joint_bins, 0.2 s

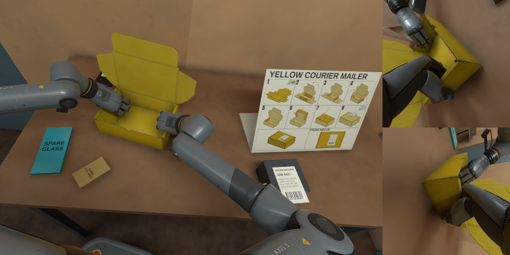R joints 38 57 -67 108 43 -23 -33, 580 -83 28, 62 2 -78, -3 100 1, 5, tips 16 36 123, 25 58 124, 6 58 123, -14 58 121. L joints 32 54 -52 109 53 -49 -40, 577 144 30, 44 19 -88, -10 98 17, 37, tips 17 -20 123, 26 -74 125, 6 -73 124, -15 -74 121. Torso joints 644. Base. Camera 128 -215 654, 60 8 -80, 27 -96 11

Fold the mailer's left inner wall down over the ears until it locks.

128 128 128 128 128 128 128 0 128 128 128 128 128 128 128 128 128 128 128 128 128 128 128 128 129 128 128 83 128 125 128 128 127 128 128 132 128 128 132 128 128 128 128 128
